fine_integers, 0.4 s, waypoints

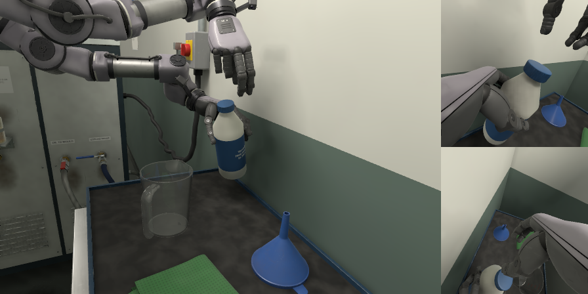R 678 -175 1303, 22 14 -97, -21 -96 -18, 58, tips 15 10 125, 24 83 125, 5 83 125, -11 40 66, -27 37 60. L 694 -107 1162, -4 -72 -69, -95 24 -19, 74, tips 15 -4 125, 25 -96 127, 5 -89 125, -15 -92 122, -37 -92 108. Camera 373 -718 1371, 41 85 -33, 91 -42 4
67771,-17480,130266,-29458,3377,-3018,5793,1507,1020,12451,2380,8321,12506,500,8304,12530,-1127,3963,6587,-2701,3749,5975,69421,-10729,116162,14635,-20389,8255,7357,1483,-400,12464,2497,-9625,12711,500,-8888,12545,-1486,-9250,12186,-3742,-9154,10818

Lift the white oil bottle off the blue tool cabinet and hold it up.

67212,-14004,128414,-27451,7481,-2681,5841,1500,1047,12439,2361,8325,12504,500,8355,12478,-1115,3978,6591,-2703,3750,6027,70171,-11664,117284,14746,-20665,8265,5884,2194,-5524,11252,2398,-7678,12910,500,-7665,12332,-1461,-9278,12185,-3792,-9158,10833
